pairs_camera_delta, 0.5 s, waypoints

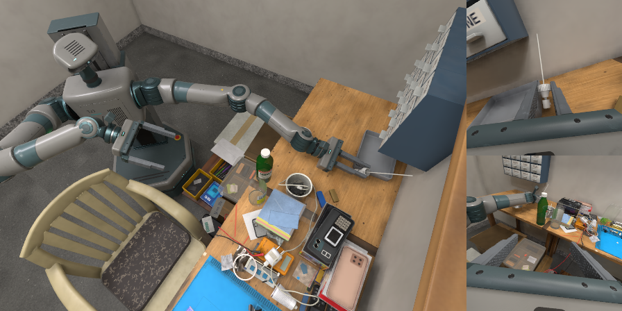R -241 -17 849, 92 30 23, -15 85 -50, 128. L 498 59 891, 89 45 -10, -46 86 -21, 31. Camera 884, -7 -51 -86

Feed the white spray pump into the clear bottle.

R: position x=+0 y=+0 z=+0 | L: position x=-67 y=-35 z=-22 rotation rx=+2.2 ry=-3.5 rz=+2.2 grip=-3
